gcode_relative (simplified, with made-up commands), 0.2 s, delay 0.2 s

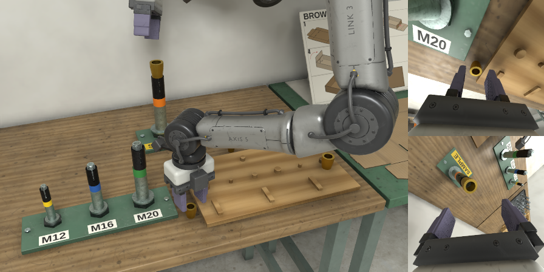R 480 -1 301, -8 41 -91, -25 87 41, 94. L 239 279 51, 0 0 -100, -56 -83 0, 40. Base. Camera -68 915 672, 33 -77 -55, -92 -39 -1

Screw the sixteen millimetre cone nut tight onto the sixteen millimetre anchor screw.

T2 G91 G1 X-0.5 Y0.5 Z-4.9
